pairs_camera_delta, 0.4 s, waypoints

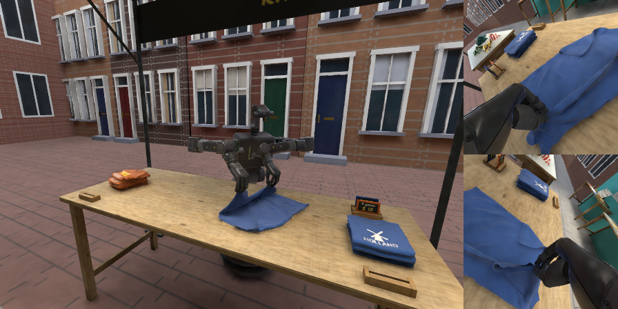R 44 172 1041, -6 96 28, 71 24 -66, 0, tips 16 43 122, 21 57 126, 5 55 124, -12 51 122, -27 54 109. L 229 186 1270, -13 97 21, -63 -25 74, 0, tips 16 -39 126, 23 -52 126, 4 -51 127, -12 -47 121, -28 -48 109. Base. Camera 545, 0 -98 -22

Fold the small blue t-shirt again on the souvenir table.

R: position x=+31 y=+38 z=-23 rotation rx=+1.1 ry=-0.8 rz=+1.4 thumb thumb_x=+1 thumb_y=+14 thumb_z=-6 index index_x=-1 index_y=-13 index_z=-5 middle middle_x=+0 middle_y=-2 middle_z=-1 ring ring_x=+0 ring_y=+0 ring_z=+0 little little_x=+0 little_y=+0 little_z=+0 | L: position x=+14 y=+17 z=-12 rotation rx=+1.8 ry=-2.2 rz=+1.2 thumb thumb_x=+2 thumb_y=-25 thumb_z=-10 index index_x=-3 index_y=+13 index_z=-5 middle middle_x=+0 middle_y=+9 middle_z=-4 ring ring_x=+0 ring_y=+0 ring_z=+0 little little_x=+0 little_y=+0 little_z=+0 | base forward=+0 left=+0 turn_left=+0.0
